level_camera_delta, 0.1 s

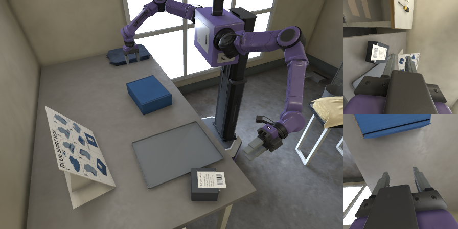R -307 722 1390, 0 100 0, -88 0 -48, 67. L 256 650 498, -82 36 -44, -41 -91 2, 30. Base. Camera 894, -3 66 75, 100 5 0

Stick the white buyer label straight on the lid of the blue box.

R500500500500500500500 L498529500 B500500500
